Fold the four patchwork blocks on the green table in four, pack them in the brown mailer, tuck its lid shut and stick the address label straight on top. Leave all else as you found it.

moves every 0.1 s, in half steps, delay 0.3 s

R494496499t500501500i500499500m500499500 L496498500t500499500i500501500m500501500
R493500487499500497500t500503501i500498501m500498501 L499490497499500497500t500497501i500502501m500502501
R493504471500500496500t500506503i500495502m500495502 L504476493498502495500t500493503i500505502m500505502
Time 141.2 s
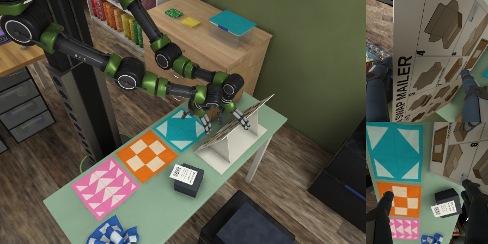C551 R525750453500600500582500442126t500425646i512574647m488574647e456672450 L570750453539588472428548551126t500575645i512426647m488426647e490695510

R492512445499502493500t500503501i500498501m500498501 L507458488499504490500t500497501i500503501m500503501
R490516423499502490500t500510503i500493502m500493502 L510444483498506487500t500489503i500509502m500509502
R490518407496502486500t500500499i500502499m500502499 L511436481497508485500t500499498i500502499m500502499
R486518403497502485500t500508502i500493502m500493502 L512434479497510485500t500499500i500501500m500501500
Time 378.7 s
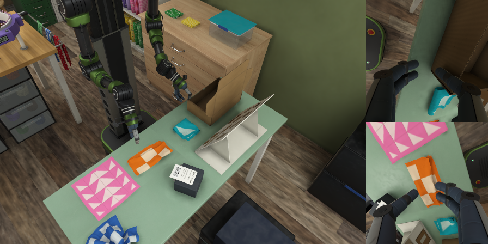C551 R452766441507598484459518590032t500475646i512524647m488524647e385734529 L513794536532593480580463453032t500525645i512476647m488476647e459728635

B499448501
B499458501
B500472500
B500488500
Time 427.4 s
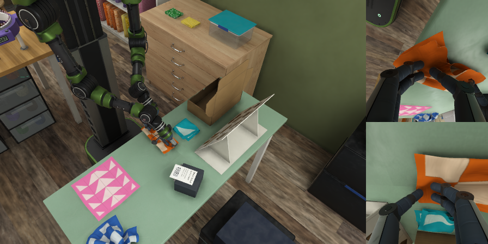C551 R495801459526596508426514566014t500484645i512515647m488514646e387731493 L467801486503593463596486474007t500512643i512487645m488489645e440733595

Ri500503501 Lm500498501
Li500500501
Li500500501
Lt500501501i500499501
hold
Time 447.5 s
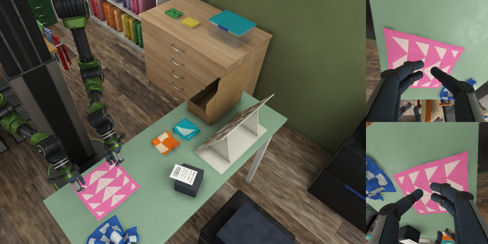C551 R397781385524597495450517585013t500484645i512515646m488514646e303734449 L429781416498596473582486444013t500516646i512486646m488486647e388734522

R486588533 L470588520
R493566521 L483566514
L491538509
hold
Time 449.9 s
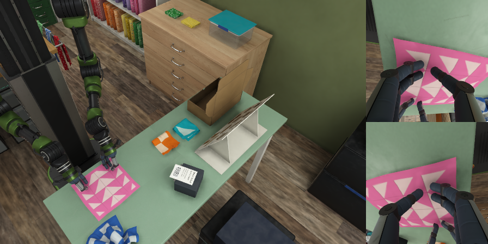C551 R393801395527596501447514583013t500484645i512514646m488514646e296733453 L419801421497596472581486443013t500516646i512486646m488486647e386734529

R486504513i500502501 L488504514
R480504519i500503502 L482504520i500498501
R476502523 L477502524
R474502527i500506503 L475502528i500494502
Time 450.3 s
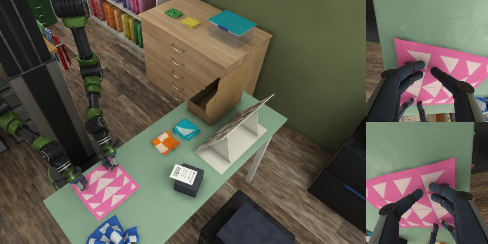C551 R392801395527596501447514583012t500484645i512511645m488514646e296733453 L419801422497596472581486443011t500516646i512488646m488486647e386734529

R473504528i500507503 L474502529
R473504528i500508503 L474502529i500493503
R475504525i500509503 L476504526i500493503
R477504521i500510503 L479504521i500492503
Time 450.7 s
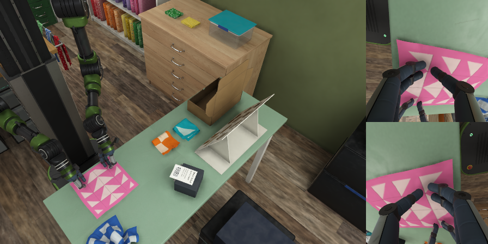C551 R389801399527596501446514583011t500484645i512510645m488514646e292732455 L416801425497596472581486443011t500516646i512490645m488486647e385734533

R482504515i500511503 L486504517i500492503
Ri500511503 L491504511i500491503
Ri500512504 Li500490503
hold
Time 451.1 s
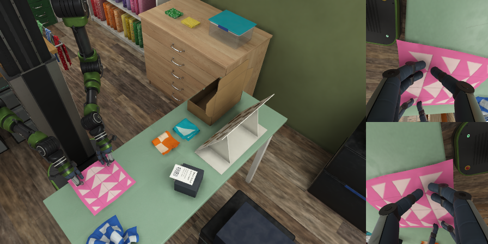C551 R386801402528596501446514583011t500484645i512511645m488514646e288731457 L413801428497596472581486443011t500516646i512489646m488486647e385733537

Ri500512504 Li500489504
Li500489504
R498502503i500513504m500501500 L498500503i500488504
R498484503i500514504 L497482505
R495462504500500500500t500499500i500516504m500502500 L495462504501500498500t500501500i500486504m500499500
R492452507492494498500 L492452507497504489500i500489502
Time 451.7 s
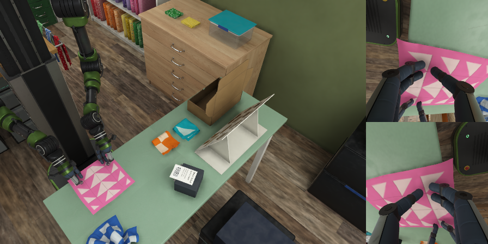C551 R385801402528596501446514583012t500484645i512512646m488514646e287730457 L412801429497596472581486442011t500516646i512488646m488486647e385733538

R486450513482490495500t500497500i500501499m500502500 L486450513495508481500t500503500i500500499m500497500
R473462524472484493500i500493497 L474462529492512470500i500506498
R462472536464480491500t500497500m500503500 L462472543490516465500t500504500i500505498m500496500
R453482543462478490500 L457482549490516460500i500503498
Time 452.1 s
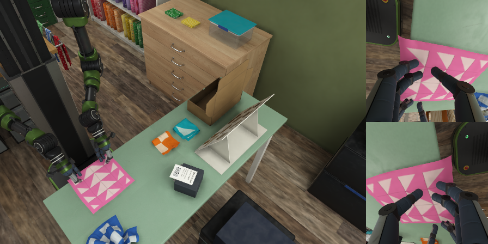C551 R384796403528596500445516582021t500483645i512527650m488516646e285730458 L411796429499596472580484442019t500516646i512475649m488485647e385733539

R452490544462480490500t500497500i500500499m500504500 L454488550487516461500t500503500i500499499m500496500
R456498542465486485500i500501500 L460496544484510463500
R461504538469492482500 L463502537481506469500
R464510535469498478500t500498500i500502500m500502500 L467510534478500469500t500502500i500498500m500498500
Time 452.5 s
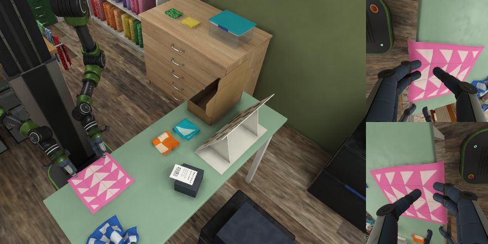C551 R378792408532593485439533572022t500480645i512520647m488519646e274725460 L406792436515593467570466437022t500520646i512481647m488481647e387731549

R469514535467500473500t500498500 L468516533474498469500
R474516531465500469500t500497500i500503500m500503500 L469520531470498467500t500503500i500497500m500497500
R480518528464500466500 L473522524468500466500
R484524521464500466500t500498500i500503500m500503500 L479528518468500466500t500503500i500497500m500497500
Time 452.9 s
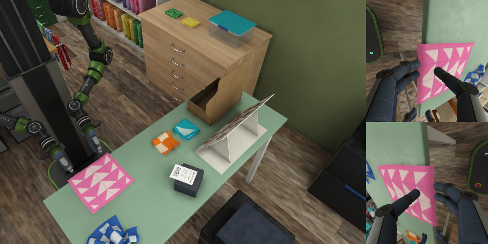C551 R372793414541587470439550562027t500478645i512521647m488521646e261720452 L401792442530585458560448439027t500522646i512479647m488479647e395728555

R489532515465500464500 L486534513467500468500
R492540510467500465500t500498500i500502500 L490542510467500468500i500498500m500498500
R495546509467500465500m500501500 L492550510467500468500
R496548507467500468500m500501500 L494550506469500469500t500501500
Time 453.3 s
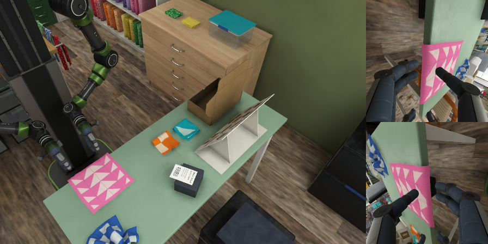C551 R368796417554571455450570551032t500475645i512524647m488524646e262719429 L397796445545570445549429450033t500525646i512476647m488476647e403729550

R498544503468500471500t500499500 L498548503470500472500
R501538498472500475500 L503540499475500475500
R506530494478500478500 L505532496479500479500
R506522494485500485500 L506522494485500485500
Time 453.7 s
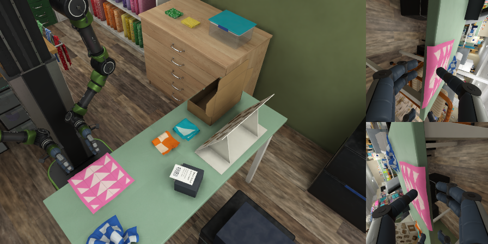C551 R368803418566550444465586536035t500473646i512525647m488526646e278725420 L396803446556550434535413465035t500527646i512474647m488474647e401732540

hold
hold
hold
hold
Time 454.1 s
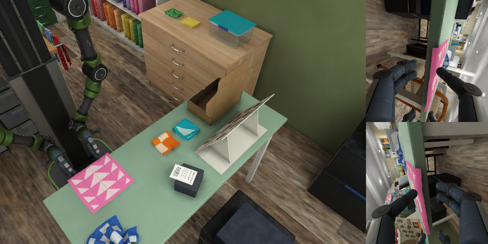C551 R369808417571535439475593526036t500473646i512526647m488526646e289730427 L397807445561535429525407475036t500527646i512474647m488474647e391734528

hold
R507500495498502499500 L507500495498500499500
R514500487t500501500i500499500 L514500487t500499500
R522500478497500498500i500499500 L523500479497500496500
R525500472497500498500 L526500473497500496500t500498500i500501500m500501500
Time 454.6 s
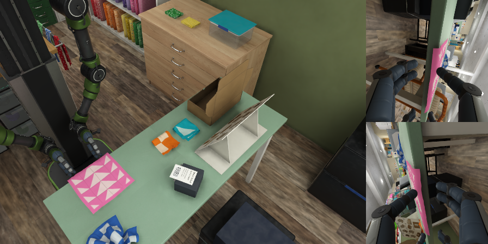C551 R369808417571535439476594525036t500473646i512526647m488526646e291731429 L397808445561534429525406476036t500527646i512474647m488474647e390734527

R524498474497500498500t500504499i500497499m500497499 L525498475497500496500i500502500m500502500
R521498479497500498500t500503500i500497500m500497500 L521498479497500496500t500496500i500505500m500505500
R513494484i500498500m500498500 L514494487t500496499i500503499m500503499
R509492491t500505498i500496499m500496499 L509490491t500496500i500504500m500503500
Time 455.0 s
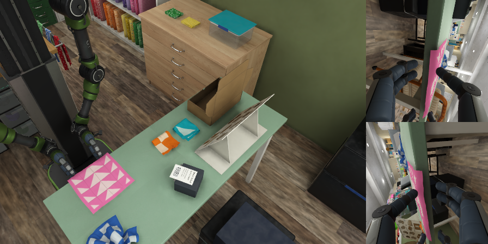C551 R372808414571533438477594524035t500474645i512525647m488526646e290731434 L401808442562533428523405477034t500526646i512475647m488475647e388734525

R505488496t500504500i500496500m500496500 L504488497t500497499i500502499m500502499
R500488500t500504500i500496500 L500488500t500494498i500505499m500505499
R499490502t500502501i500497501m500497501 L499490502t500495500i500505500m500505500
R496492503t500503501i500496501m500496501 L498494503
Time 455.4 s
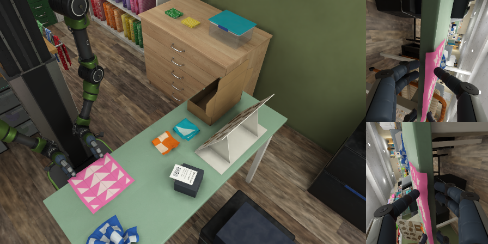C551 R375807411572532438478595523026t500478644i512521646m488522646e289732438 L403807439562531428522405478026t500521646i512479647m488478646e388734524

R496496503t500504500i500496500m500496500 L498496503t500498501i500503501m500503501
Rt500504500i500496500m500495500 L498498503t500500501i500501500m500501500
R498498503t500502499i500497499m500498499 Lt500496499i500503499m500503499
Rt500506498i500495498m500495498 Lt500498500i500503500m500503500
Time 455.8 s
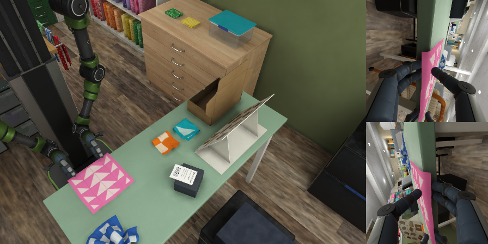C551 R374806411572532438478595522019t500482645i512517647m488518647e288731438 L403806439562531428522405478016t500516645i512484646m488483646e389734526

Rt500502500i500498500m500498500 Lt500496498i500503499m500503499
Rt500505499i500496499m500496499 Lt500499500i500502500m500502500
Rt500498501i500501501m500502501 Lt500498500
R499500502t500503499i500497499m500498499 L499500502t500494498i500504499m500504499
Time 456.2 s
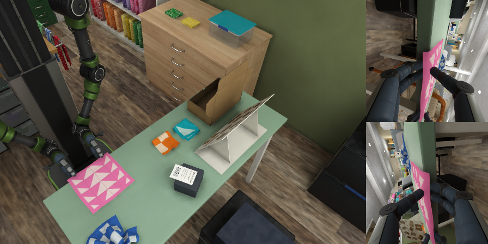C551 R374805411572532438478595523009t500487644i512512646m488514645e287731437 L403805440562531428522405478011t500514645i512486646m488486646e389734526

Rt500498501i500501501m500500501 Lt500499500i500501500m500500501
Rt500502500i500499500m500499500 Lt500497499i500503499m500503499
Rt500501501i500499501m500499501 L497498501t500499502i500503501m500503501
Rt500503501i500496501m500496501
Rt500503501 Lt500498501i500503501m500503501
Rt500504500i500495500m500495500 Lt500496500i500505500m500505500
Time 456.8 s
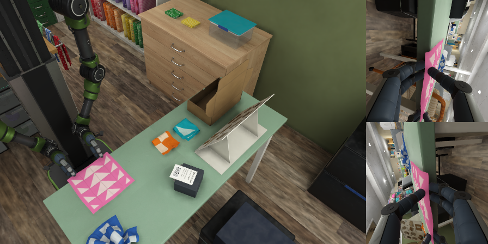C551 R374806412572532438478595522007t500488645i512511646m488512646e287731437 L403806440562531428522405478004t500510644i512489646m488488646e389734526

Ri500498500 Lt500495500i500505500m500505500
Rt500505498i500495498m500495498 Lt500495500i500505500m500506500
Rt500510495i500491496m500492496 Lt500494500i500506500m500506500
Rt500513494i500489495m500490496 Lt500495498i500505498m500504498
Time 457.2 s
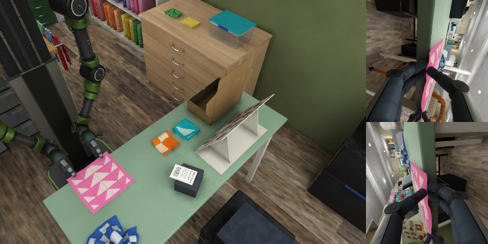C551 R374806412572532438478595522000t500492646i512507647m488509647e287731437 L402805440562531428522405478000t500508645i512493647m488492647e389734526

Lt500489495i500510496m500509496
Rm500491496 Lt500483492i500514494m500514494
Lt500483492i500514494m500514494
hold
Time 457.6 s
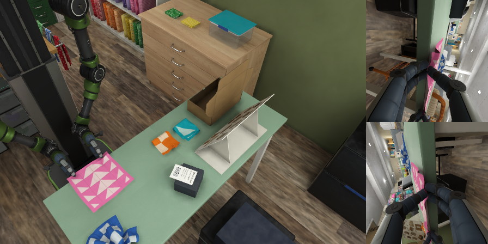C551 R374806412572532438478595522000t500495644i512505646m488506646e287731437 L402805440562531428522405478000t500507647i512494648m488494648e389734526

Lt500484492
L502500501
hold
hold
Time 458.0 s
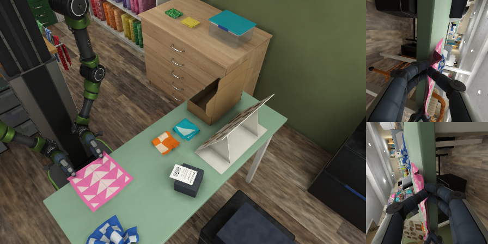C551 R374806412572532438478595522000t500495644i512505646m488505646e287731437 L402805440562531428522405478000t500505646i512496648m488495648e389734526

hold
hold
hold
hold
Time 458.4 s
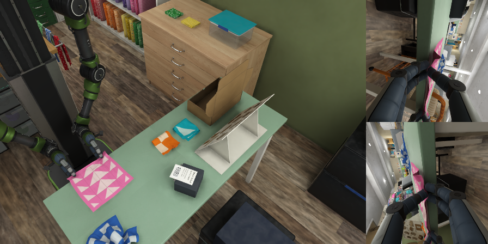C551 R374806412572532438478595522000t500495644i512505646m488505646e287731437 L402805440562531428522405478000t500505646i512496648m488495648e389734526

R501492498505500503500 L502494501504500505500
R504484497510502508500 L505486498509500509500
R505474496516502516500 L506476497516498516500i500513493
R507466495522502522500 L510466494522498522500
